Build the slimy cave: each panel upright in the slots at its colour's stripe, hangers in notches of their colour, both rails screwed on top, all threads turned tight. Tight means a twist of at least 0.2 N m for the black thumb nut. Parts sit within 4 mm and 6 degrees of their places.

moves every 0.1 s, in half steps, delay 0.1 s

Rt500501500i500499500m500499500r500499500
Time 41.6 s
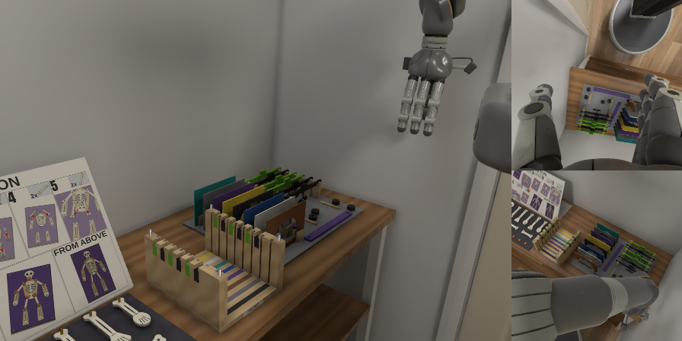C520 R611559512500600500451500413153t500408676i530590678m500590678r470590678e632418447

R489502496500504500500t500509500i500491500m500491500r500491500
R470504490500510500500t500512500i500488500m500488500r500488500
R439508481500518500500t500511499i500489499m500489499r500489499
R410512472497528501500t500508499i500490499m500490499r500490499
R396514463497534501500t500507500i500489500m500489500r500489500
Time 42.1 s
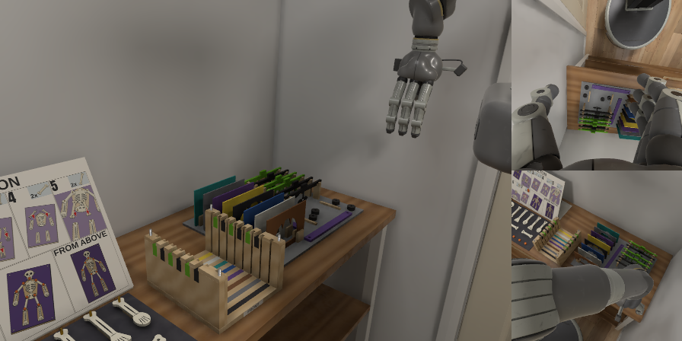C520 R598561508499600499440499420132t500420676i530576678m500576678r470576678e625417449

R396514458499536502500t500507500i500488500m500488500r500488500
R397514455499536502500t500507500i500488500m500488500r500488500
R399514449497536501500t500507500i500488500m500488500r500488500
R402516446497536503500t500508499i500488500m500488500r500488500
R404516440499536504500t500508499i500488500m500488500r500488500
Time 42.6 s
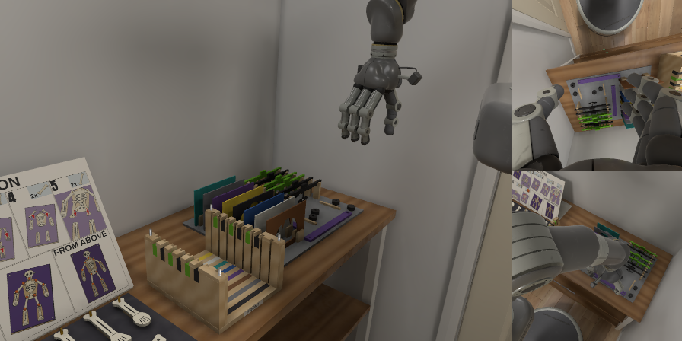C520 R568566493498600498414497449102t500431676i530556678m500556678r470556678e608417449

R407514437499536502500t500509499i500488500m500488500r500488500
R409514433499534502500t500510500i500488500m500488500r500488500
R412516428499534504500t500511500i500488500m500488500r500488500
R417516426499536504500t500511500i500488500m500488500r500488500
R421514421499536504500t500511500i500488500m500488500r500488500
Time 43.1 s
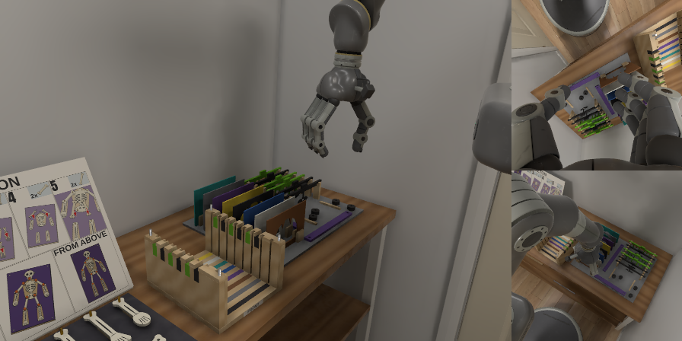C520 R546570476496600499403495477074t500443676i530541678m500541678r470541678e590416444

R422514419501536504500t500512500i500488500m500488500r500488500
R426514414501534503500t500512500i500488500m500488500r500488500
R431514411499534502500t500512500i500488500m500488500r500488500
R435512411499534504500t500512500i500488500m500488500r500488500
R440512408501532504500t500512500i500488500m500488500r500488500
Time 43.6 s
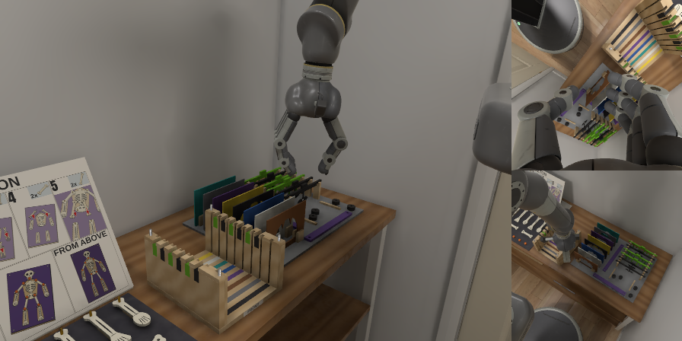C520 R526573452493600501401493510041t500459676i530523678m500523678r470523678e572417432

R446512410501530503500t500512500i500495500m500495500r500495500
R449512413499528502500t500512500i500495500m500495500r500495500
R459510429499522502500t500512500
R474506453499516502500t500512500
R487504477t500501500i500498500m500498500r500498500
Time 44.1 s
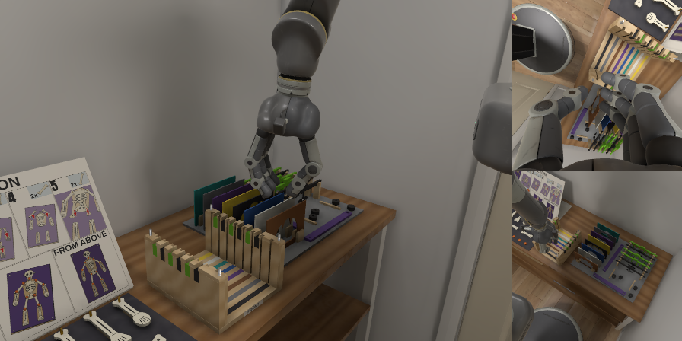C520 R514576431492600503406491533017t500476676i530516678m500516678r470516678e560418417

R496502492500502500500t500504498i500496499m500496499r500496499
Rt500505500i500500499m500500499r500500499
R500498500t500506498i500498499m500498499r500498499
Rt500510497i500496498m500496498r500496498
Rt500500501i500501501m500501501r500501501 B500500497
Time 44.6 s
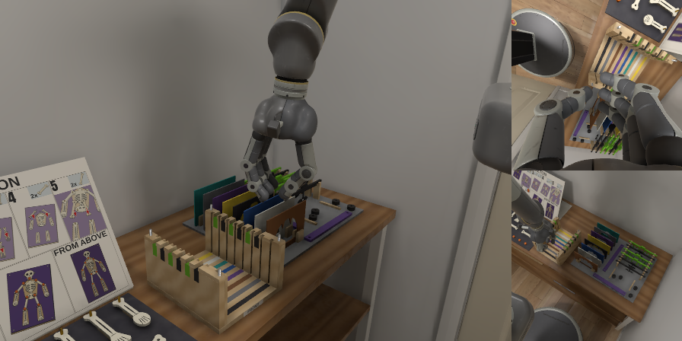C520 R513576430492600503406491534007t500482674i530513677m500513677r470513677e559418416

Rt500502500i500499500m500499500r500499500 B500500487
Rt500498502i500503501m500503501r500503501 B500500472
R501500503 B500500457
B500500446
R501500503 B500500437
